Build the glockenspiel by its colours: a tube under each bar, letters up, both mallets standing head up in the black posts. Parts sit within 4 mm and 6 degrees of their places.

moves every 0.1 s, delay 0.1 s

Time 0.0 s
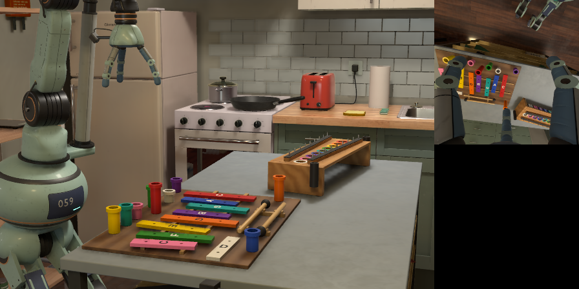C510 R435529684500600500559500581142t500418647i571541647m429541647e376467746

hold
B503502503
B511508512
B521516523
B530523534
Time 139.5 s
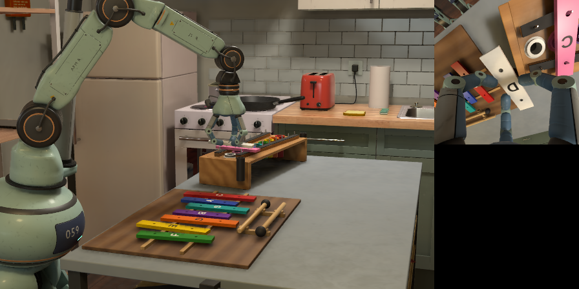C510 R504578712500600499599500515035t500475632i525515633m480509631e429481691

R499504534501511500500
R500504520500507500500
R500502508
R500500501501501499500
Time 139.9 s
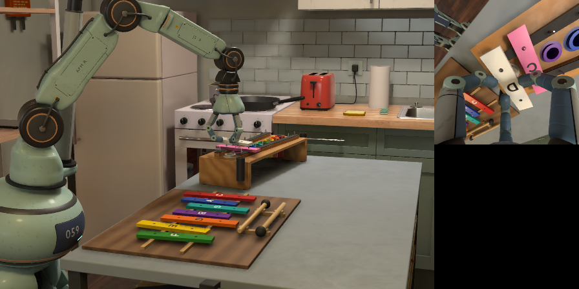C510 R504580725499600499600501500035t500475632i525515633m480509631e431483696

Ri492494496m505502498
hold
hold
hold
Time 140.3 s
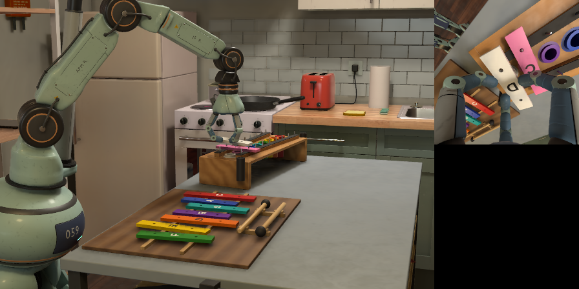C510 R504580725500600500600500500034t500475632i525515633m480509631e431483695

R499502498498498499500
R498503497496496498500
R498505498496496498500
R499507499497497498500
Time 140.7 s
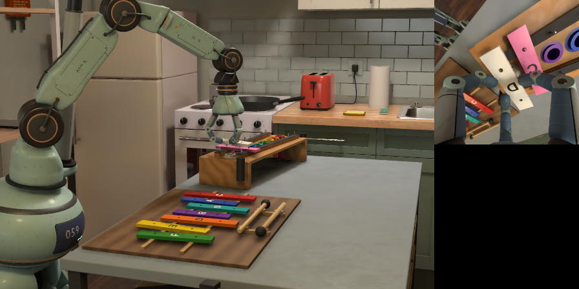C510 R504581724502600496600498503034t500475632i525515633m480509631e430483696

R500509500
R500508500499500499500
R500508500
R500507500
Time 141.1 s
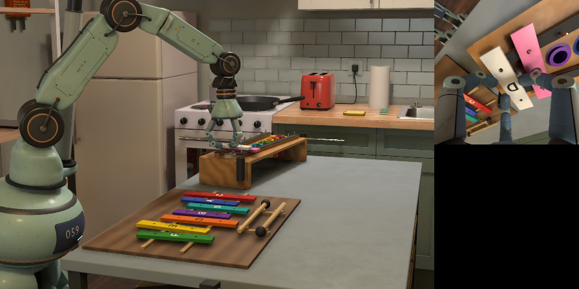C510 R503585724504600494600496505034t500475632i525515633m480509631e431483696

hold
hold
hold
R500500500i494495498m503501499
Rt500501500i498498500m501501500
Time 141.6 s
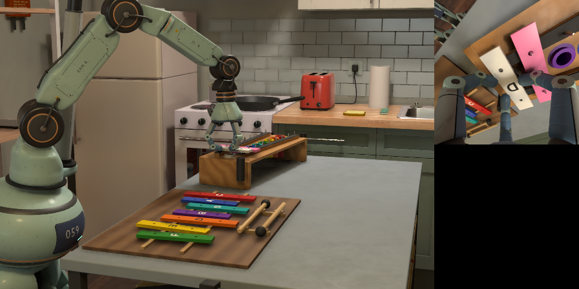C510 R504586724504600494600496505034t500475632i525515633m480509631e431484697

Rt500499500i501500500m499501500
Rt500496500i503502500m497502500
Rt500494500i504502502m495503500
Ri503502500m494504500
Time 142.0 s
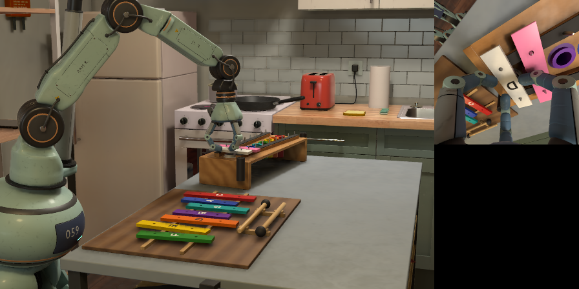C510 R504586724504600494600496505038t500473632i527515633m478510631e431484697

Ri501501499
hold
R500499500t500498502i503502503m496503504
R500490500t500497503i502501503m496504505
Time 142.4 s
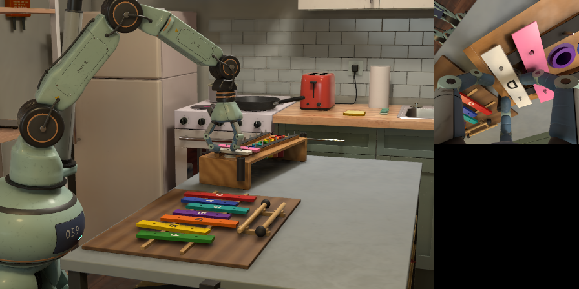C510 R504586724504600494600496505046t500469632i528516633m473513631e431484697

R500482497500498500500
R498481487500492501500
R495486475501486502500
R494495466501483502500
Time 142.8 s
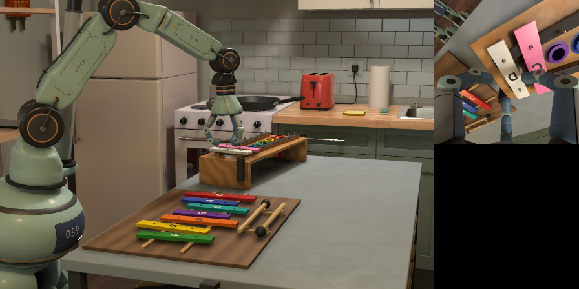C510 R503579720504600495599497513053t500466635i530518636m470517636e427480693

R494503462500482502500
R494508462500482501500
R494511463500483501500
R494512462500482502500
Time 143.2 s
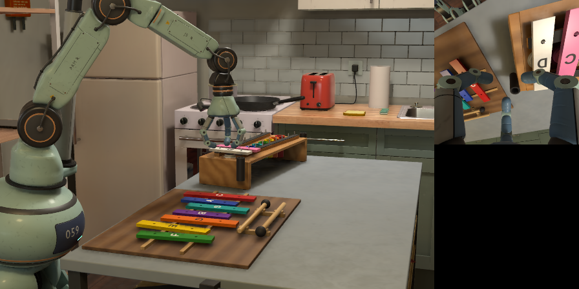C510 R500581705503600497592498539053t500466635i530517636m470517636e424478686

R494513462500482502500
R494513464500482502500
R494514463499482502500
R494514463499482501500
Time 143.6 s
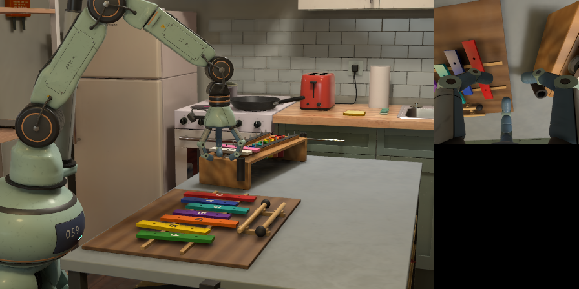C510 R497586688501600498578501562053t500466635i530517636m470517636e424478681

R493515464499482501500
R493515464499482502500
R494516464499482502500
R494516464499482502500
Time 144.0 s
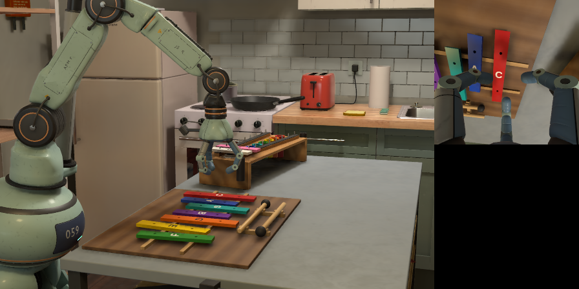C510 R494593673499600497559503581053t500466635i530517636m470517636e426479676

R494516466499483501500
R495512473499487501500
R497508482499491501500
R499504491499495500500
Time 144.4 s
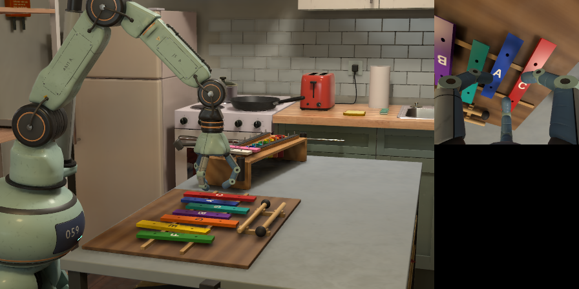C510 R492599659498600496539504592053t500466635i530517636m470517636e428481671

hold
R500500500
hold
hold
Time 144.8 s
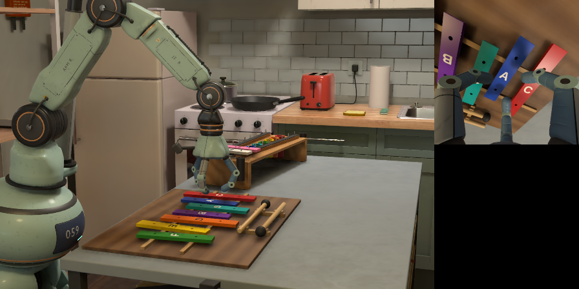C510 R491600658499600496536505593053t500466635i530517636m470517636e428481671

R500508503
R501515504
R501516503499500501500
R500513501
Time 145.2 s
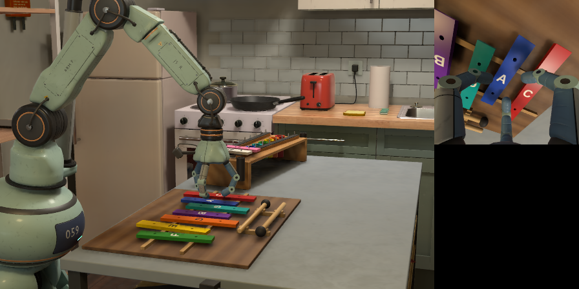C510 R492604659498600495537505593053t500466635i530517636m470517636e431483671

R499511500
R499510499
hold
Rt500504499i494497498m505498497
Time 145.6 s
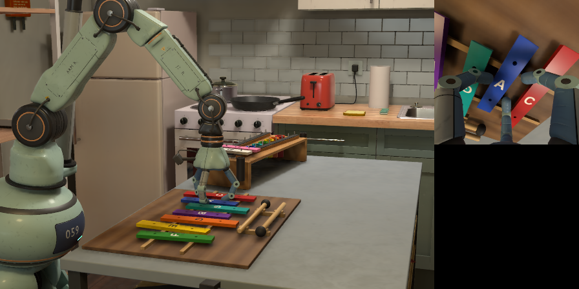C510 R491607659498600495536506593053t500467635i530518634m470517636e432484671

Rt500506498i490494498m510495497
R501504499t500505498i495497498
Rt500497500i495497500
R500501500t500497500i499499499m502499498
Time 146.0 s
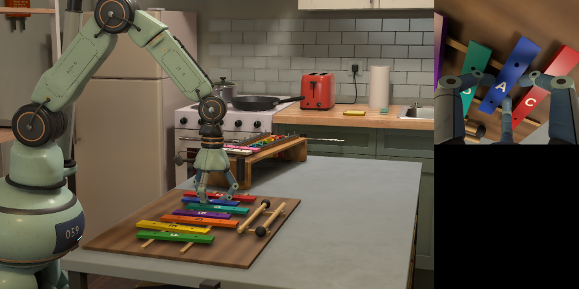C510 R491608659497600495536506593039t500470633i524514632m478514634e433485671

Rt500500499i496497498m503497497
Rt500504499i494496497m505496496
hold
Rt500505498m504497498
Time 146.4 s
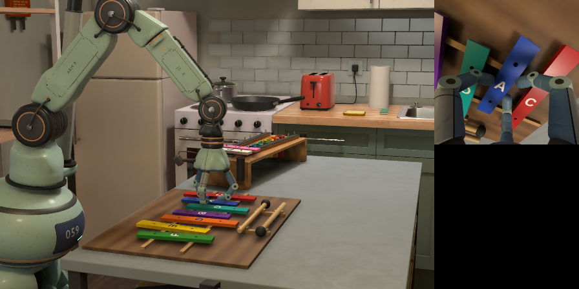C510 R491608659498600494536506593034t500469633i519512631m481512631e433484671

hold
hold
R500497500m502497499
R500492500501501500500i499497499
R500490501500503499500
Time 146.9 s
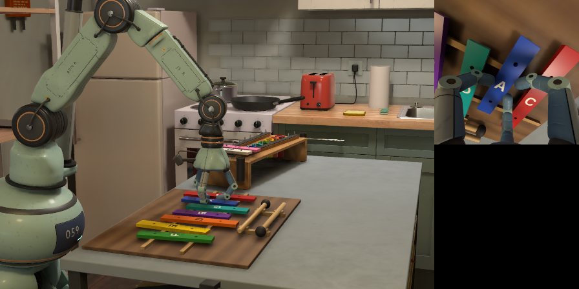C510 R491607659498600495537506593033t500470633i518512631m483512631e432484671

R501490503500505500500
R503488509500510500500i497497499m502497499
R504486513500516500500
R505485516500518500500
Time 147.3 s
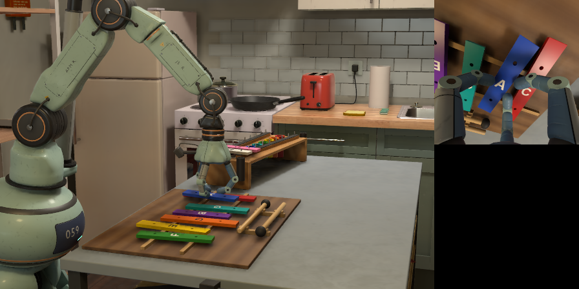C510 R492602662497600495551506586031t500470633i517511631m484511631e430482673

R506487518501519500500
R506488519501519500500
R506488519500519500500
R505488519500519499500
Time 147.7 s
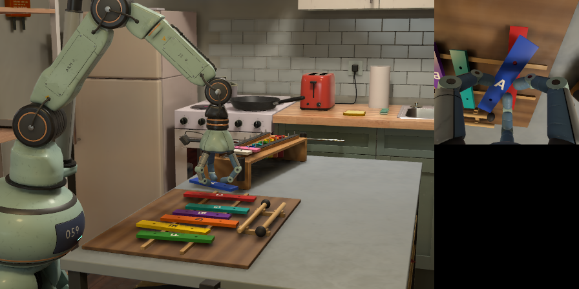C510 R495596670496600496573505568031t500470633i517511630m484511631e429481676

R506489519500519499500
R506489519501519500500
R506490520501519500500
R506489520500519499500
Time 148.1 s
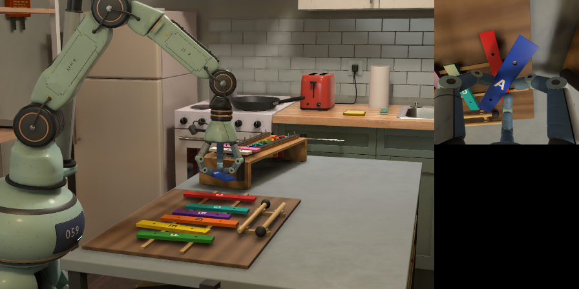C510 R498591679496600498589504545031t500470633i517511630m484511631e429481678

R505489520500519500500
R506490520501519500500
R506491520501519500500
R507490520500519499500
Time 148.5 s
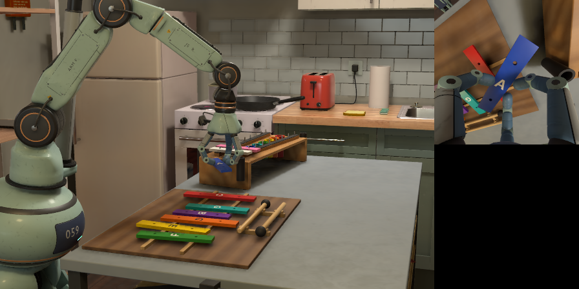C510 R501587688496600499599504514030t500470633i517511630m484511631e429481681

R506490520500519499500
R506491520500519500500
R506491520500519500500
R506491520500519499500
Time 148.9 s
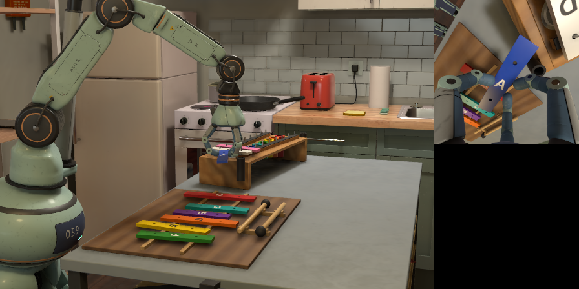C510 R503583696497600500599503488030t500470633i517511630m484511631e430481684

R505492520500519499500
R506492521500519500500
R506492521500519500500
R506492520501518500500
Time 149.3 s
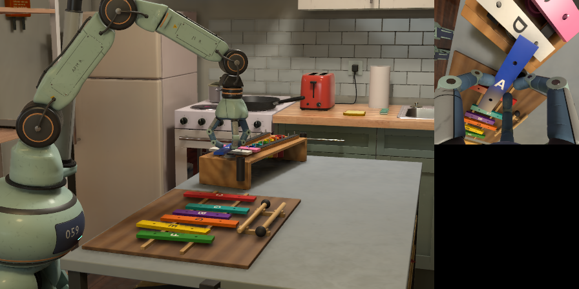C510 R506580705497600500592503460030t500470633i517511630m484511631e431482687

R506492520501519499500
R506492521500519499500
R506492521500519500500
R506493521500519500500
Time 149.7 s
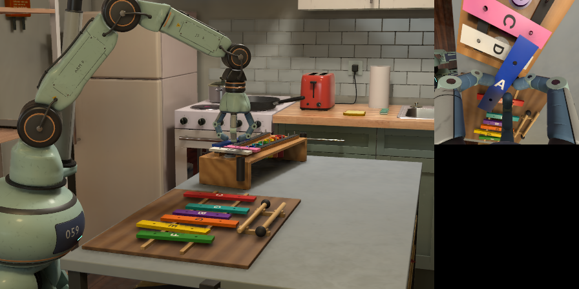C510 R509576714498600501577502436030t500470633i517511630m484511631e432484691

R506494521500519500500
R507493522500519499500
R506494521500519499500
R506494521500519500500
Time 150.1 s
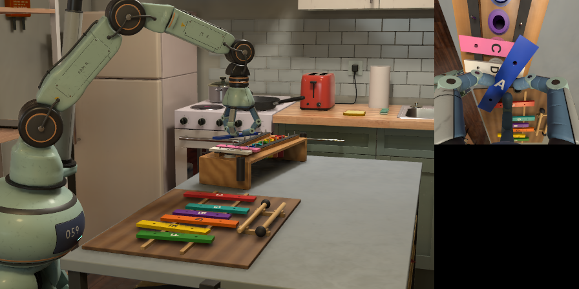C510 R512573723499600501555502417030t500470633i517511630m484511631e434486695

R506495521500519500500
R506496522500519500500
R507496522500519500500
R506496522500519500500
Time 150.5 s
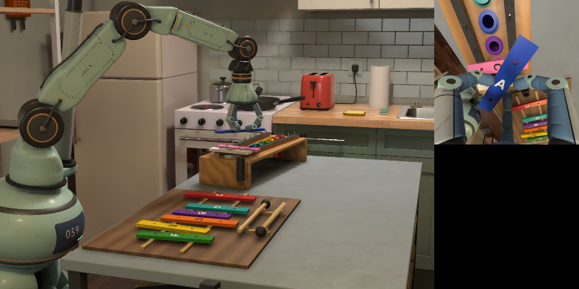C510 R515571734499600501526501403030t500470633i517511630m484511631e437490700

R506497522500519499500
R506499521500519499500
R507500522500519500500
R506501522500519500500
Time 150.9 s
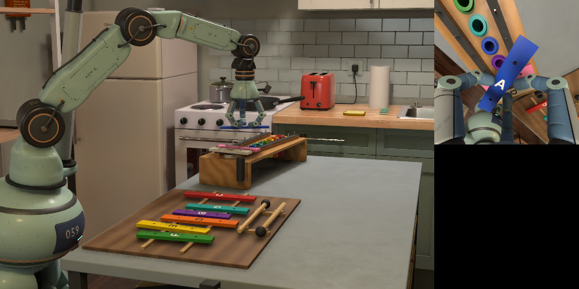C510 R518571743500600501497501400030t500470633i516511630m484511631e441494705

R506503522500519500500
R506506520500519500500
R506510518500518500500
R504515516499518500500
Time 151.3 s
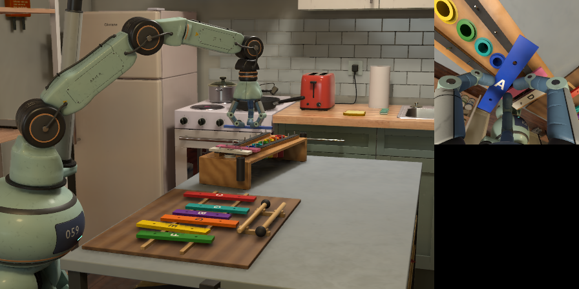C510 R520573751500600500472500404030t500470633i516511630m484511631e444501711

R503518512499518500500
R502515506500515500500
R501511502501511499500
R500506500
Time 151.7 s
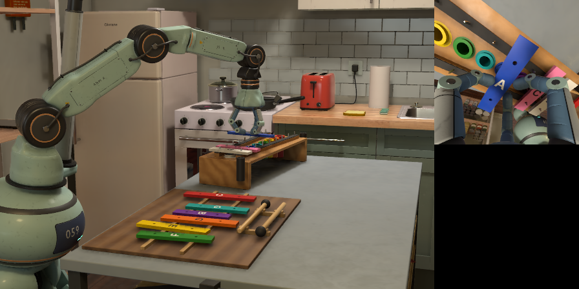C510 R521580754500600500451500413030t500470633i516511630m484511631e446505713

R500502500500501500500
hold
hold
R499499500
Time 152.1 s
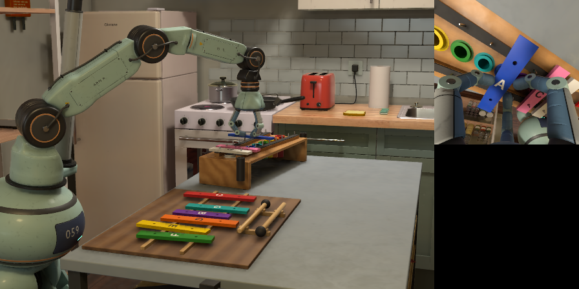C510 R521580754500600500450500413030t500470633i516511630m484511631e446505713

hold
hold
hold
R500499499503500499500
R500498498505500497500
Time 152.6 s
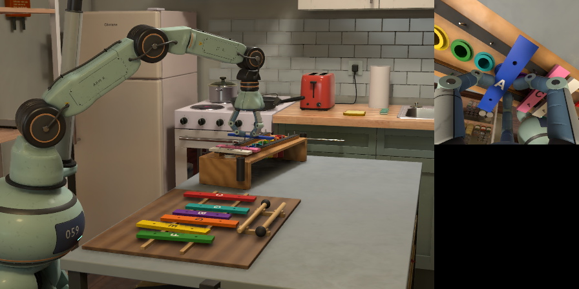C510 R521580754500600500451500413030t500470633i516511630m484511631e446504713

R500501497506499496500
R499505498506499497500
R500506499504500498500
R500507500
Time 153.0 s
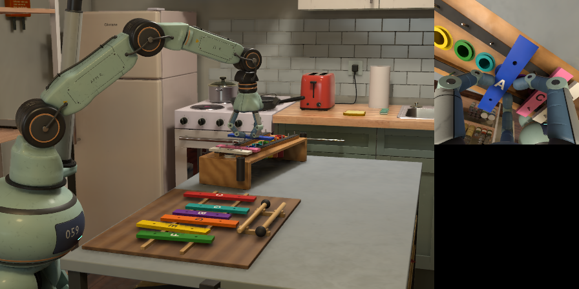C510 R521582754505600509451510413030t500470633i516511630m484511631e444499709

R500507500
R500507500
R500507500
R500507500
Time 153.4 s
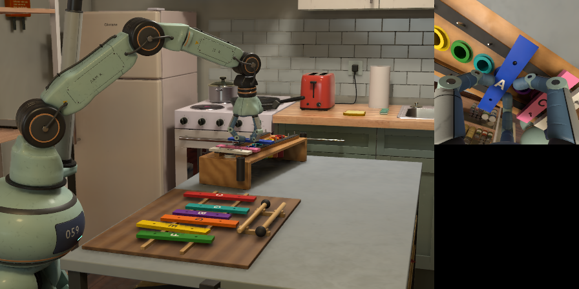C510 R521585754505599509451511413030t500470633i516511630m484511631e444500709

hold
hold
hold
R499500500i500498499
Rt500502499i504501500m496500500
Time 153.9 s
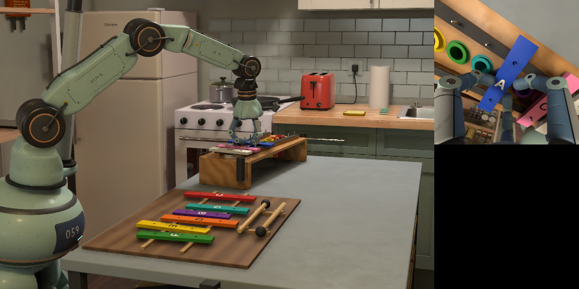C510 R521586754505599509451511413030t500470633i516511630m484511631e444500709

R500500500t500499500i509504502m491504502
Rt500498500i511504502m489505502
Ri509504502m490505502
Rt500499500i504502501m495502501
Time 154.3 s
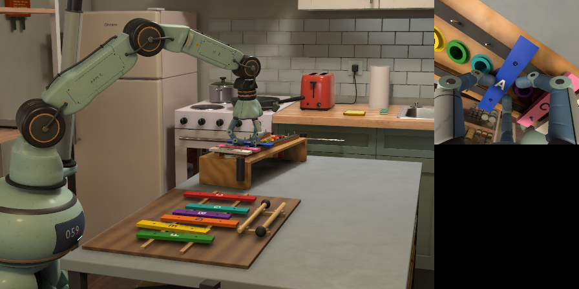C510 R521586754505599509451511413042t500469633i525514632m476515632e444500709

R500494500t500497503i505503504m495502504
R500484500500499500500i503502504
R498478491500496501500t500498502
R493477474499491501500
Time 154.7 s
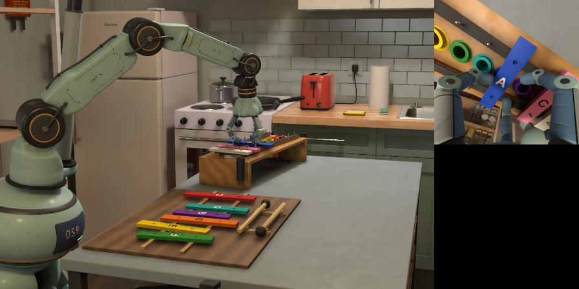C510 R521582753505599509453511413053t500466635i530517636m470517636e443498708

R490483460499487501500
R488491451499486501500
R487499449499486502500
R487503449498486502500
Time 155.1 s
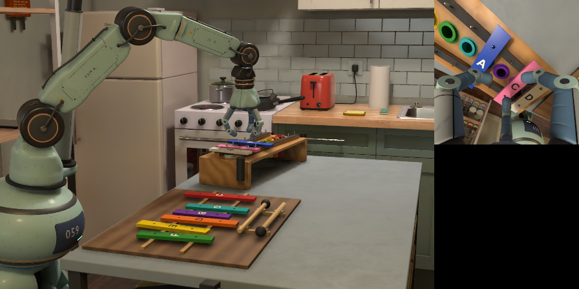C510 R516576736502600509469509405053t500466635i530517636m470517636e437489698

R487506449498486501500
R487507449498486501500
R487508449498486501500
R487509449498485501500
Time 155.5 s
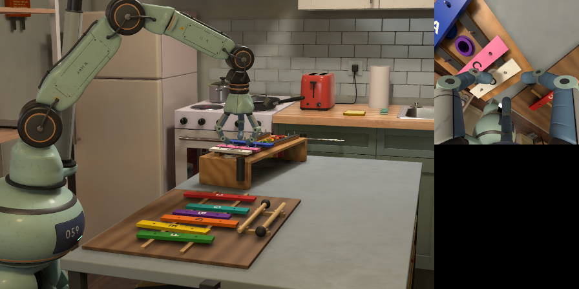C510 R510579714499600507490507401053t500466635i530517636m470517636e433484688

R487510450498486501500
R487511449498486501500
R488511450498486500500
R487512450498486500500
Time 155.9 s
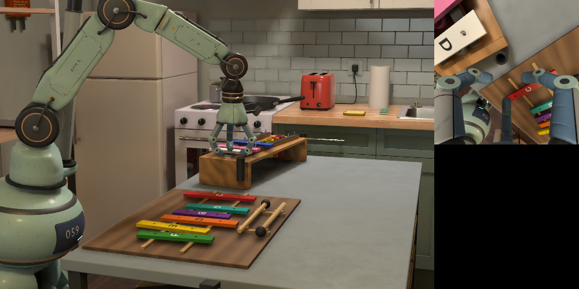C510 R504583691497600504512505401053t500466635i530517636m470517636e429481681

R487511451498486501500
R487512450497485501500
R487513450497486500500
R487513450498486500500
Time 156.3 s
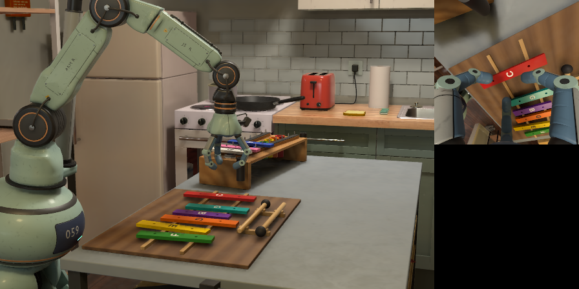C510 R498589670496600501533502406053t500466635i530517636m470517636e427480674

R486513450498486500500
R487514451498486500500
R487514451498486500500
R487514450498486500500
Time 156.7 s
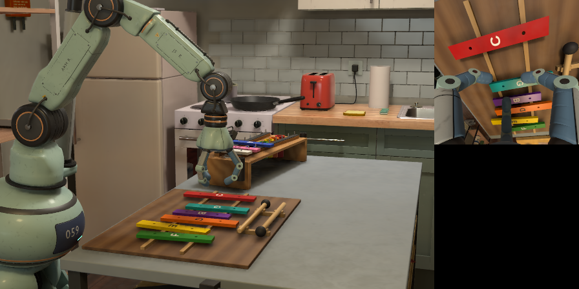C510 R492594648496600498552500415053t500466635i530517636m470517636e427481666

R488512456498487499500
R491509468498490499500
R495506481498494500500
hold
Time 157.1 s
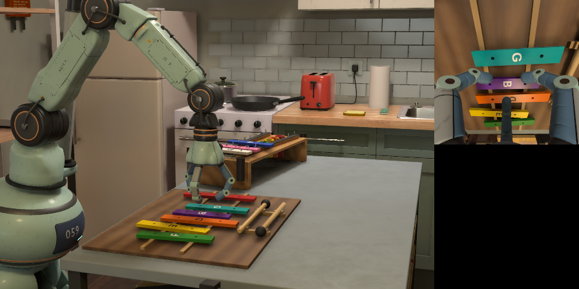C510 R487599632498600496566498425053t500466635i530517636m470517636e427483661

R500500499
hold
hold
hold
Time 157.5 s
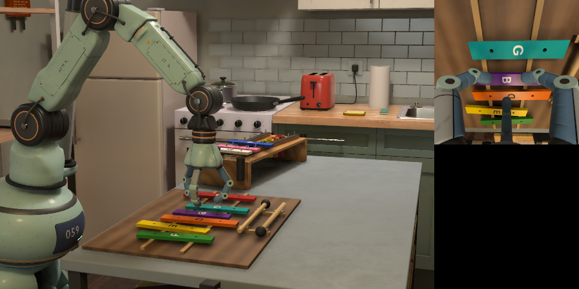C510 R487599631498600495566498425053t500466635i530517636m470517636e427483661

R500508501500501500500
R500515502
R501515502500501499500
R500513501500501499500
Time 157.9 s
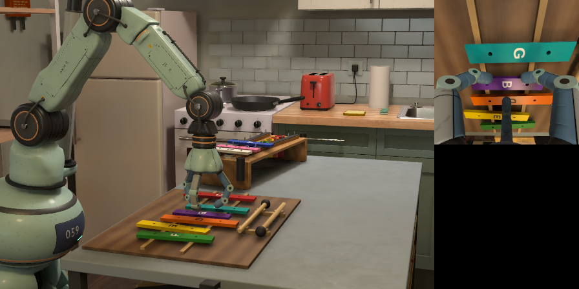C510 R487604631498600495565497424053t500466635i530517636m470517636e429484660

R499512500
R500510499
R500506499
hold
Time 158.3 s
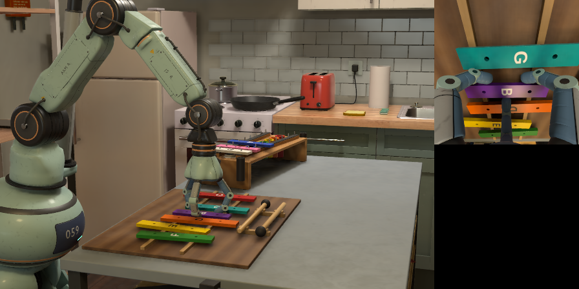C510 R487608631498600494565497424052t500466635i530517636m471516635e431486659

Rm498502501
Rt500504498i495497496m504498497
Rt500506497i490494496m508496497
Rt500510498
